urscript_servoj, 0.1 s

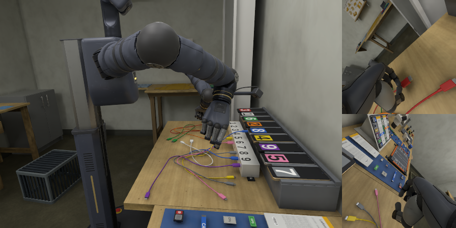R joints 108 64 -124 112 -96 108 -27, 385 -412 148, -18 7 -98, -36 -93 0, 6, tips 17 32 106, 18 62 108, 6 44 74, -10 40 66, -21 39 59. L joints 85 17 -120 88 -100 97 -26, 474 161 17, -18 2 -98, -13 -99 0, 0, tips 18 -38 107, 19 -52 108, 6 -45 63, -10 -42 56, -22 -42 51. Torso joints 709. Base. Camera 207 -1006 432, 7 96 -28, 99 -9 -5
servoj([1.8778, 1.1243, -2.1701, 1.9504, -1.6733, 1.8884, -0.4788]) # right
rq_move(238) # right
set_thumb([0.017, 0.032, 0.106]) # right
set_index([0.018, 0.062, 0.108]) # right
set_middle([0.006, 0.044, 0.074]) # right
set_ring([-0.010, 0.040, 0.066]) # right
set_little([-0.021, 0.039, 0.059]) # right
servoj([1.4860, 0.2899, -2.0892, 1.5371, -1.7493, 1.6891, -0.4474]) # left
rq_move(255) # left
set_thumb([0.018, -0.038, 0.107]) # left
set_index([0.019, -0.052, 0.108]) # left
set_middle([0.006, -0.045, 0.063]) # left
set_ring([-0.010, -0.042, 0.056]) # left
set_little([-0.022, -0.042, 0.051]) # left
set_torso([0.709])
set_base([0.000, 0.000, 0.0000])

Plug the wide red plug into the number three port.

servoj([1.8773, 1.1251, -2.1708, 1.9486, -1.6750, 1.8871, -0.4812]) # right
rq_move(237) # right
set_thumb([0.017, 0.031, 0.106]) # right
set_middle([0.006, 0.043, 0.074]) # right
set_ring([-0.010, 0.040, 0.065]) # right
set_little([-0.021, 0.040, 0.059]) # right
servoj([1.4750, 0.2533, -2.0749, 1.6320, -1.7326, 1.7191, -0.3452]) # left
set_thumb([0.021, -0.058, 0.092]) # left
set_index([0.024, -0.033, 0.092]) # left
set_middle([0.006, -0.044, 0.062]) # left
set_ring([-0.011, -0.043, 0.056]) # left
set_base([0.000, 0.000, 0.0001])
